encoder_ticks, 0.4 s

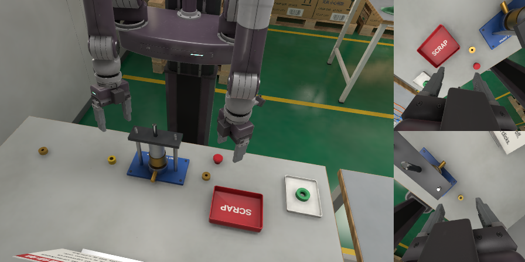R joints -10 24 26 118 -1 0 -46, 401 -128 1033, 20 4 -98, 82 -55 15, 76. L joints 6 32 23 105 0 19 -56, 417 224 1018, 0 0 -100, -77 -64 0, 70. Torso joints 868. Base. Camera 935 196 1596, -69 -10 -71, -18 98 5
1932,2325,2346,3387,2034,2047,1529,76,2112,2417,2310,3247,2047,2265,1411,70,868,0,0,2048

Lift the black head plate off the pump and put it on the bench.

1815,2351,2286,3331,2033,2201,1462,76,2112,2417,2310,3247,2048,2265,1409,70,868,0,0,2048
